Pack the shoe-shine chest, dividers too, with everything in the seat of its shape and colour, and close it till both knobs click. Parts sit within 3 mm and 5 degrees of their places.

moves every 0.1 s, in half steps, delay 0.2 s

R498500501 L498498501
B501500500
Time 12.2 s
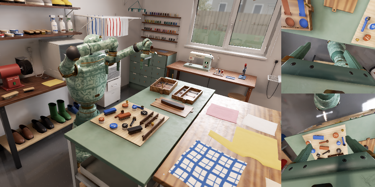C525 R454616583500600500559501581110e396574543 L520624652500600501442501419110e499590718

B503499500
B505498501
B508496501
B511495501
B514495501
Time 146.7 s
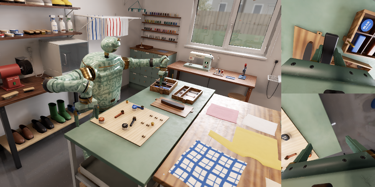C525 R436652467500600500428500431110e375613502 L562656641500600500544500590035e542624707

B498549500
B498543499
B499538499
B499533500
B499526500
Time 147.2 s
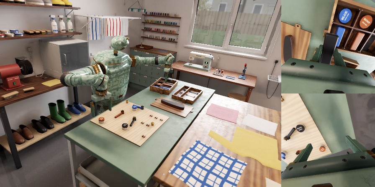C525 R452652492500600500428500431110e392613530 L578656667500600500544500590035e559624734

B499519500
B499512500
hold
hold
hold
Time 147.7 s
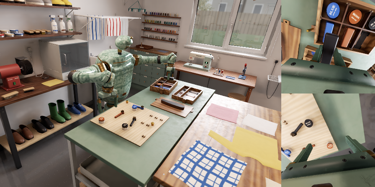C525 R458652502500600500428500431110e397613537 L584656676500600500544500590035e564624742

hold
hold
hold
hold
L504502512
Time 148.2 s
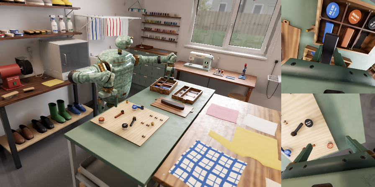C525 R457652502500600500428500431110e397613537 L584656676500600500544500590035e564624742

L507508527
L515514551
L524520574
L530528594
L534532606
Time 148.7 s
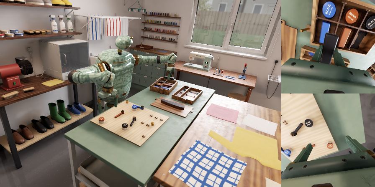C525 R457652501500600500428500431110e396613537 L586659684500600500544500590035e559626750

L536534612
L534534613
L531530601
L527526582
L517524552
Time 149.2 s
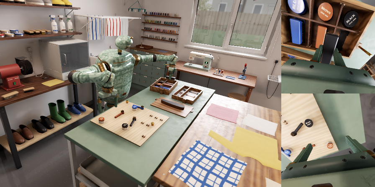C525 R457652501500600500428500431110e396613537 L595668713499600500544501590035e546623767

L508520529
L502512513502502499500
L500502503
hold
hold
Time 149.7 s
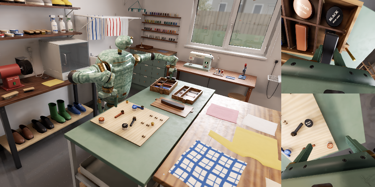C525 R457652501500600500428500431110e396613537 L599673723500600500544500590035e543622770

hold
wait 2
L503508498
L504518495
L502532496
L502540499
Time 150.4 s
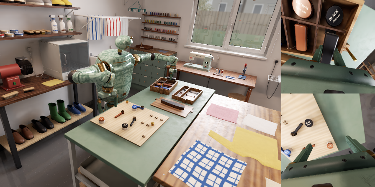C525 R457652501500600500428500431110e396613537 L599675722500600500544500590035e544622769

L500538500
L500532500
L498520501
L498510501
L498510501
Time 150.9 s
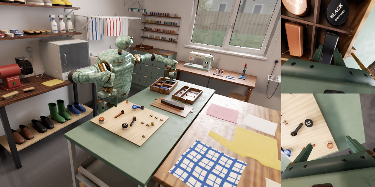C525 R457652501500600500428500431110e396613537 L600685722500600500545500590035e544624769

L500512500
L500508500
hold
hold
L500502500499498498510
hold
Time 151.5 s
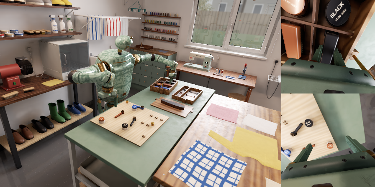C525 R457652501500600500428500431110e396613537 L599686722499600501545500590035e544624768

hold
hold
hold
hold
L498486501
L498470501
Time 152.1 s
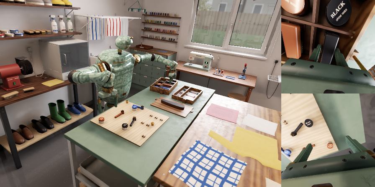C525 R457652501500600500428500431110e396613537 L600687722500600500544500590045e544624769

L500450500
L501438494500498500497
L512446472500480500500
L523470446500460503500
L534490424500446503500
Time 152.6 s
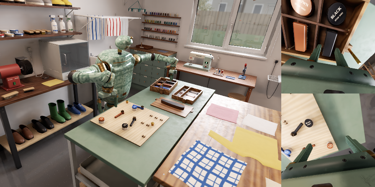C525 R457652501500600500428500431110e396613537 L600675721500600500541500591042e544623769

L542500411500440500495
L543504405500436500500e558520416
L541504406500434500497
L541504406502434499500
L541506406502434499497
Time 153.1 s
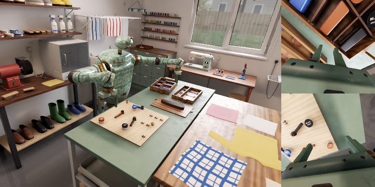C525 R457652501500600500428500431110e397613537 L611674696499600500482500598034e561631747

L541506406499434498500
L541506406499436498500
L540508412499442498500
L536510423499448498497
L524514448500462497500
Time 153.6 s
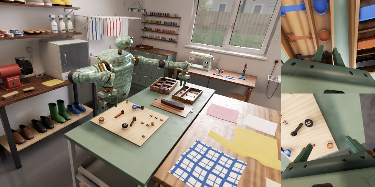C525 R457652501500600500428500431110e396613537 L621675673499600500434499575031e569631725

L513516473500478497500
L506512491499488498500
L502506499499496498500
L500500500
hold
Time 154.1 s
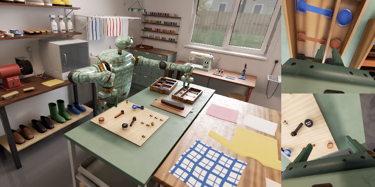C525 R457652501500600500428500431110e397613537 L626679664499600500417500556028e570630709

hold
hold
L503510500
L503522500502500499500
L502536499
L503544500
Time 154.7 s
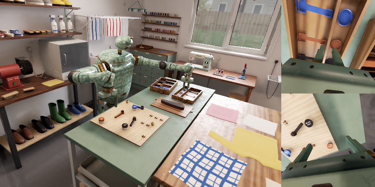C525 R457652501500600500428500431110e396613537 L626679664500600500417500556028e570630709

L501536502
L498522501
hold
L500502500
L500500500
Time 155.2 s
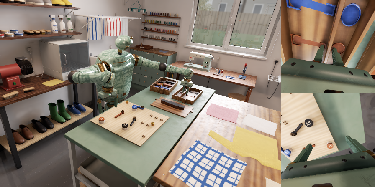C525 R457652501500600500428500431110e396613537 L627689663500600501417500556028e569635708

L500500500500500500472
hold
L498498501
hold
hold
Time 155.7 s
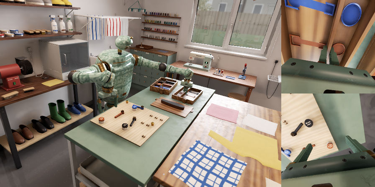C525 R457652501500600500428500431110e396613537 L627689663500600501417500556010e569635707

hold
L498486501
L498470501
L497442502
L490416507
L480402517
